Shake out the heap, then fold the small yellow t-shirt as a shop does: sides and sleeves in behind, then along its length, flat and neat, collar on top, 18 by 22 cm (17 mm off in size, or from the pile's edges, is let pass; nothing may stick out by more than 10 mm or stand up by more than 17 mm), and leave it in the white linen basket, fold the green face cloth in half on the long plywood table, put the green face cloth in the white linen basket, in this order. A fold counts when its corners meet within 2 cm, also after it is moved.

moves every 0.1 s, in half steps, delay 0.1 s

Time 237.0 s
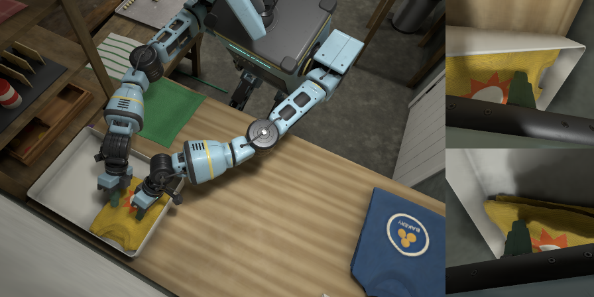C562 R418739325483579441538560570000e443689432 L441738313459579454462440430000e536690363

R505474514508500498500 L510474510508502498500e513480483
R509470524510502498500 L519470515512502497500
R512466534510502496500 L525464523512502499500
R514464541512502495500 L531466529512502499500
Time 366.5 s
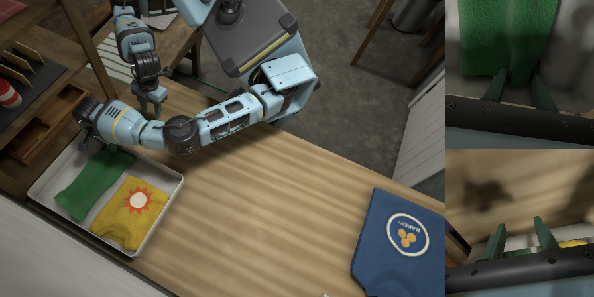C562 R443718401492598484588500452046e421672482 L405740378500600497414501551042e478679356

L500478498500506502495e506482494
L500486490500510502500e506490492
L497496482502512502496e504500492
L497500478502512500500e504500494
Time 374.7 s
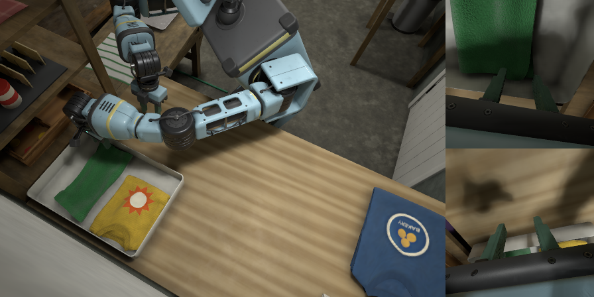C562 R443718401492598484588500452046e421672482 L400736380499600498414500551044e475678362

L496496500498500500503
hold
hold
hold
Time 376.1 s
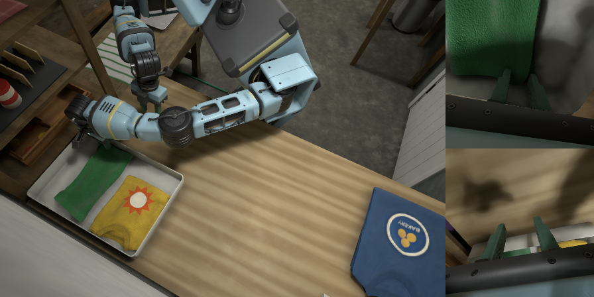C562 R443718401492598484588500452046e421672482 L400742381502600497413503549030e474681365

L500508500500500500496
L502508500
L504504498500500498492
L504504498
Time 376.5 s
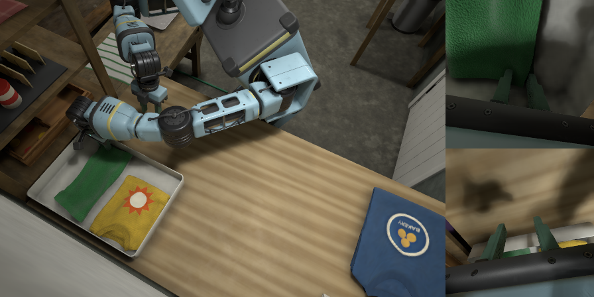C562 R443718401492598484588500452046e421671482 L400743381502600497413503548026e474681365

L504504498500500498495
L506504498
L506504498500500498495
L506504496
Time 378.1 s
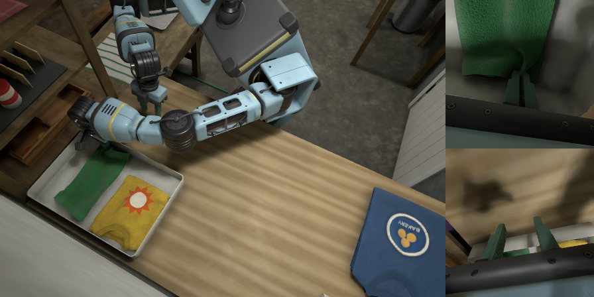C562 R443718401492598484588500452046e421671482 L403741379502600496413503548004e476679361

L498482496
L500488496502500502500
L500496500
hold
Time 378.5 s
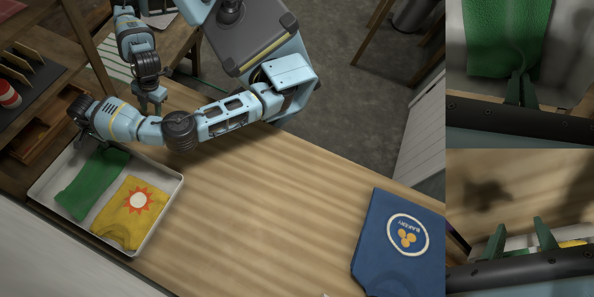C562 R443718401492598484588500452046e421671482 L403737378499600497413500548004e477678359

hold
hold
L496500502500498502500
L494500502500498504500
L492498502502496506500
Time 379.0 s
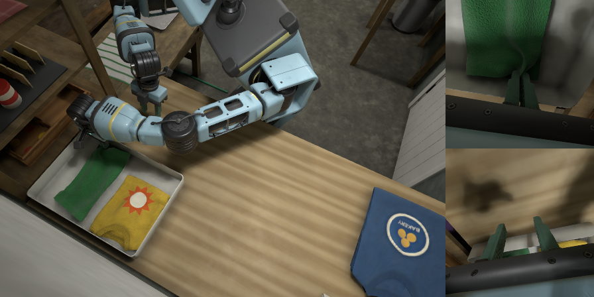C562 R443718401492598484588500452046e421671482 L402737379498600497412500548004e477678359

L490498502
L490498502502496504500
L490500504502496504500
L490500504502496506500
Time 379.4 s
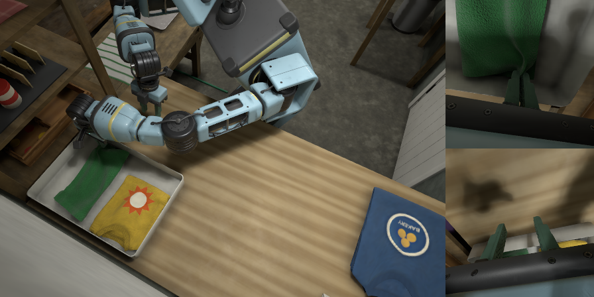C562 R443718401492598484588500452046e421671482 L400737379495600499411496545004e477678359

L490500504502498506500
L490504502502498504500
L490508502502496504500
L490512504502496504500
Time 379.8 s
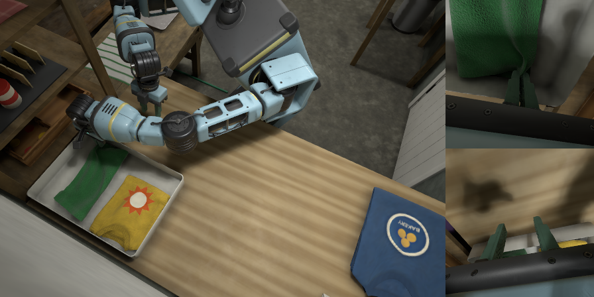C562 R443718401492598484588500452046e421671482 L398738380492600500410493544004e476678359

L492512504502498506500
hold
hold
hold
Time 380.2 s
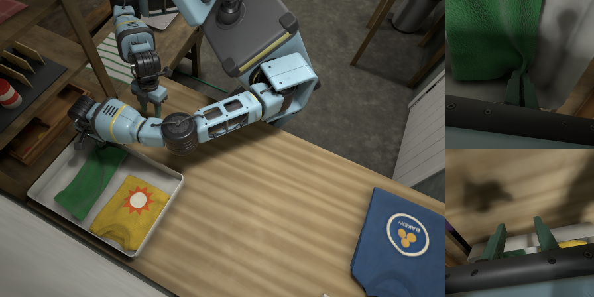C562 R443718401492598484588500452046e421671482 L397739381489599501410490542004e477680359

L494500500500500496510
L490500502498500492521
L488502507496500490500
L486500509496500492512
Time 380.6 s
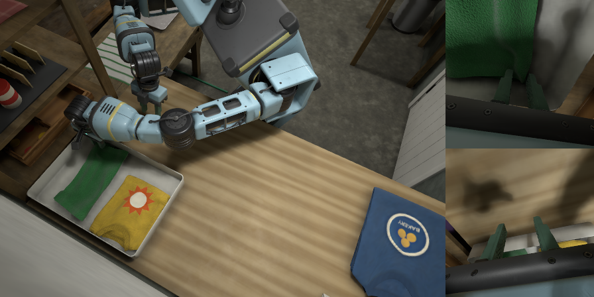C562 R443718401492598484588500452046e421671482 L395739381493600500410493543025e475680363

L488500507496500492500
L492498504496500492503
L496494500
L500490498498502498503
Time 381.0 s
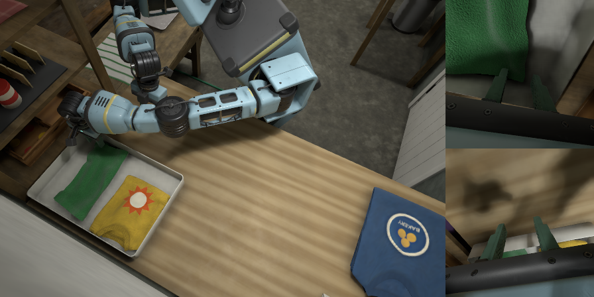C562 R443718401492598484588500452046e421671482 L393739382498600497410500543039e471681373

L504484494
L506480496500504500504
L506480496
L506484496
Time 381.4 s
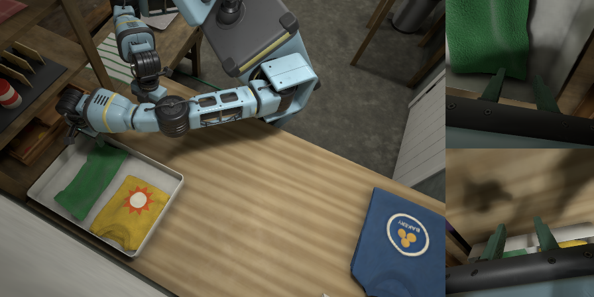C562 R443718401492598484588500452046e421671482 L394736381499600497411500545046e471679373

L504492498500502500500
hold
L500500500
hold
R500500500502500500503 L500498500500500500503
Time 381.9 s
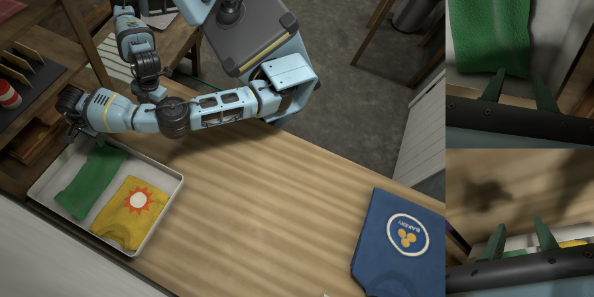C562 R443718401492598484588500452046e421671482 L395734381499600497411500546046e471678371

R502498504 L504488498500502500500
R504498508 L510474494498504502500
R505498512 L514464491498504502500e515468469
R507498514500500500504 L518460491498504500504e517466471
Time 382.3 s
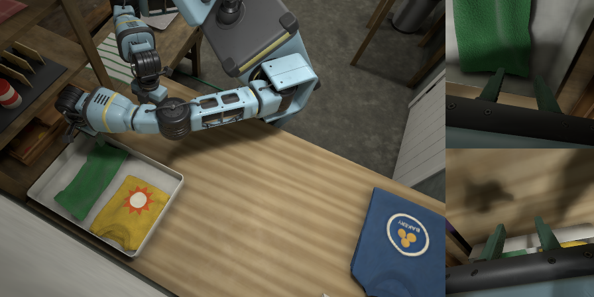C562 R444718402492599485588500452049e421671482 L396731380498600496412500547049e472676368

R507496516502500498500 L520458489498504500500
R507496516 L520460489498504500500
R507498514 L521462487498504500500
R507496514502500500505 L523466487498506502505
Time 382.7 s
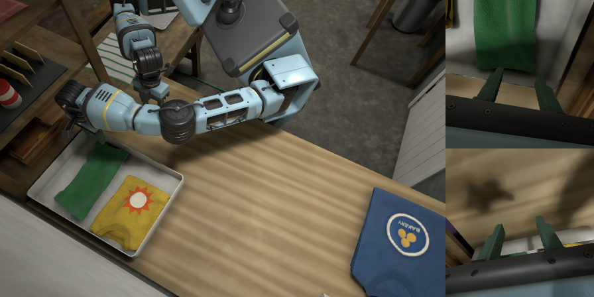C562 R445717405493599486588500452053e421671484 L400723378497600495413500549053e476670362

R505496514502502500500e498488508 L529470487
R505496514502502500503 L537476484498504500503
R507494514502502498500 L543476484498504500500
R507494514502504498504 L549476486498502502504
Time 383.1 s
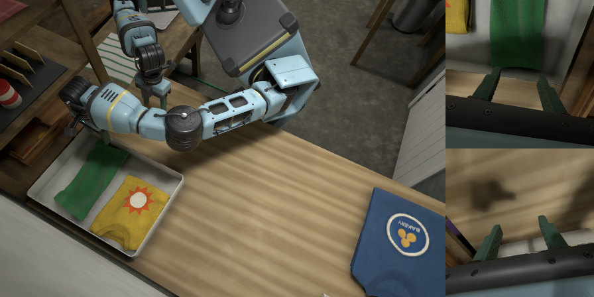C562 R446717408492599487587500451061e420669486 L406716375496600493415500552061e481666354

R507494514502504498500 L557478485498502502500
R507494514502504500503 L563478485498504500503
R505492514502502500500 L567480485498504500500e552480452
R505492514502502498503 L569482487498502500503
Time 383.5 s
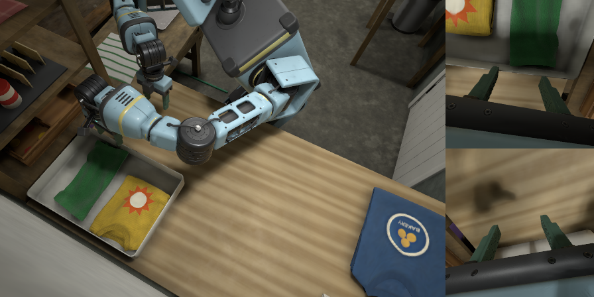C562 R448715411493599488586500449068e420669487 L418711372494599492416500554068e490663343

R505494514502504498500 L571484487496502500500
R505494512504504500504 L569488487496504500504
R504496510 L567490487498504502500
R504496508502502498500 L568492489
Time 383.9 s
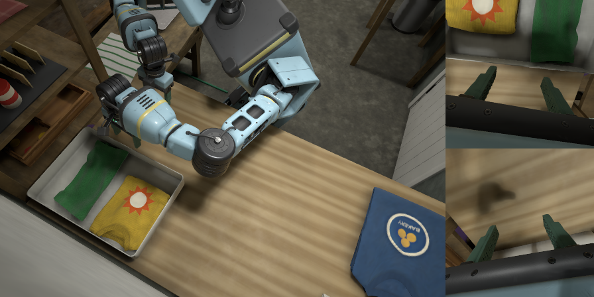C562 R449714414494599490585500447075e419668488 L433708369493599489417500556075e501660333

R504496508 L566494491500502500500
R504498508502502500504 L566496491500502498504e551494474
R502498506502502500500 L568498491
R502498506 L572498493
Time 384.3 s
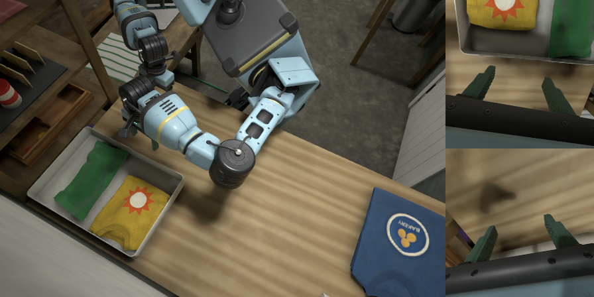C562 R450713416494599491584500446079e419667489 L448707367492599489418500558079e513659326

R502498504500502500500 L572496495500502500500
R504498506500502500504 L572496495500502500504
L572498495
R502498504 L572500495e559502483
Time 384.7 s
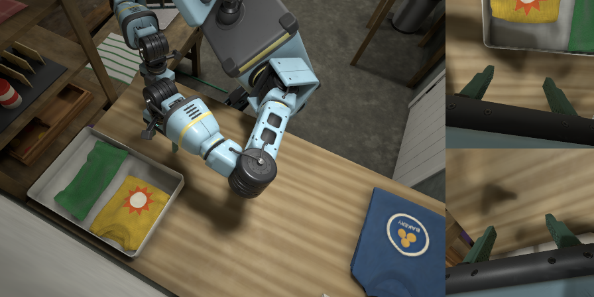C562 R451713417495600492583500445083e419667489 L463706365491599489419500559083e525660321

R502498504500502500500 L570498497500502498500e555500487
R502498504502502500505 L566498497500502498505e552506490
R502500504502502498500 L560500497e552508490
R502500504 L554500498500502500500
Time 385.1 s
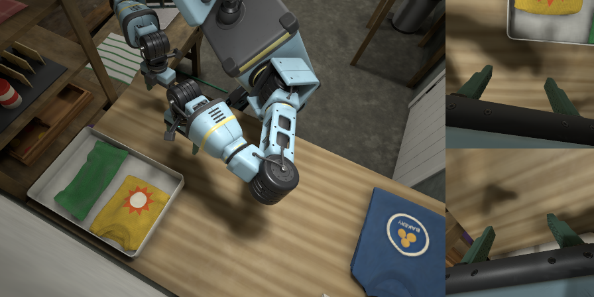C562 R451712417494600492583500444088e419667490 L478706365492599489420500559088e537661317

L548498498
R500500502500502500500 L540498498
R500500502 L524500499
L508500500
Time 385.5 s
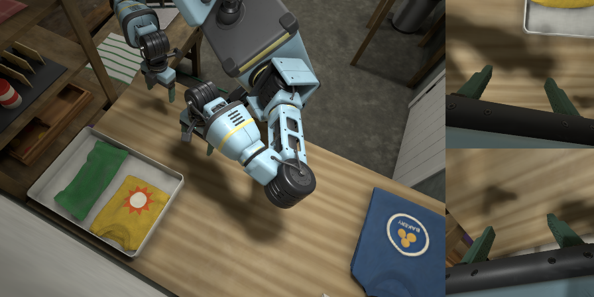C562 R451712418495600493582500443088e419667490 L489706364491599489420500560088e547663316

hold
hold
hold
hold
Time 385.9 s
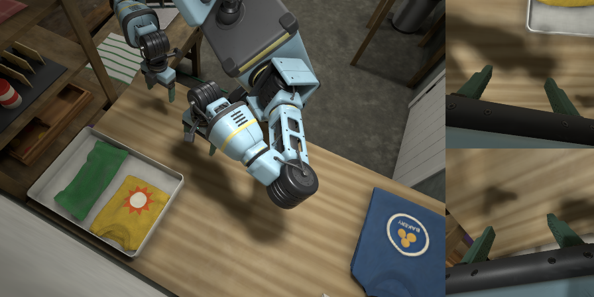C562 R451712418495600493582500443088e419667490 L490706364492599489420500560088e548663316

hold
hold
hold
hold
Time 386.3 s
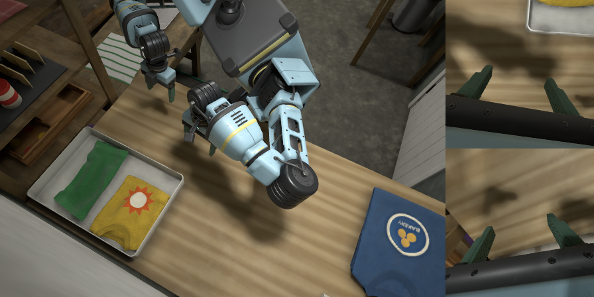C562 R451712418495600493582500443088e419667490 L490706364492599489420500560088e548663316

hold
hold
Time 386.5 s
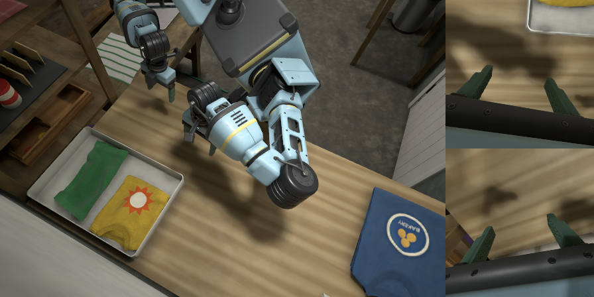C562 R451712418495600493582500443088e419667490 L490706364492599489420500560088e548663316

hold
hold
hold
hold
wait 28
done
